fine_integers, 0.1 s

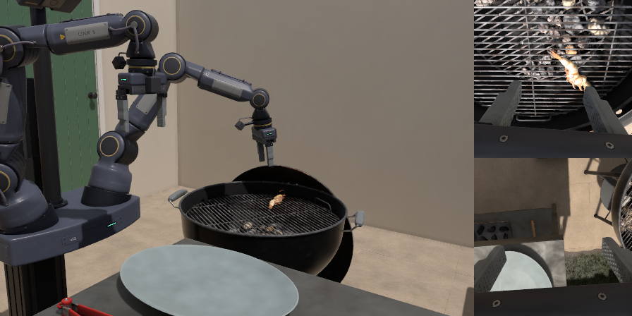R 443 -49 1121, 0 0 -100, 0 100 0, 110. L 474 516 935, 9 11 -99, -78 63 0, 71. Camera 1160 -756 1255, -52 82 -21, 84 54 2
44313,-4916,112101,-9,-31398,23,11000,47413,51577,93548,-13016,27134,933,7051

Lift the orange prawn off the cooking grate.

44308,-4938,112101,-10,-31407,11,11000,47274,53504,90221,-15119,25808,1391,6551
